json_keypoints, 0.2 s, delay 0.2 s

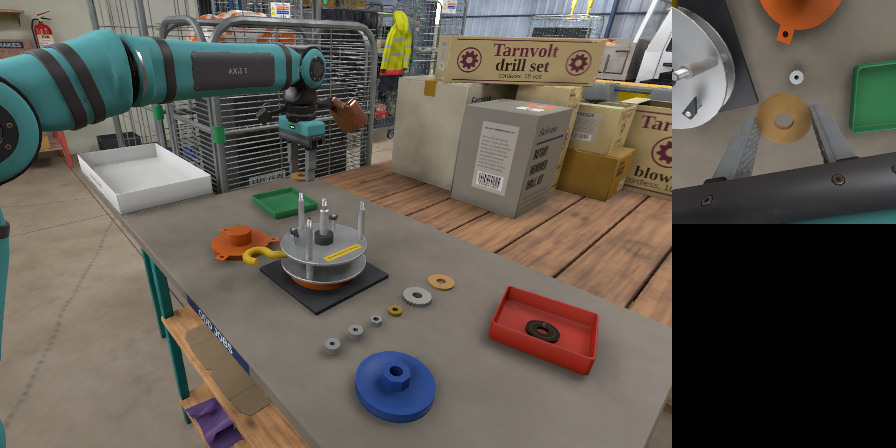R 777 160 172, 0 1 -100, 2 100 1, 51. Base. Camera 260 -521 454, 61 66 -43, 74 -67 2
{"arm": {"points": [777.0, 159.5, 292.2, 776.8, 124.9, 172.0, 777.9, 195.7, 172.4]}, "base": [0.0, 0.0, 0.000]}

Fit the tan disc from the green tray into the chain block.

{"arm": {"points": [731.5, 48.7, 328.9, 731.1, 16.2, 208.8, 732.1, 81.5, 208.9]}, "base": [-0.1, 0.0, 0.000]}
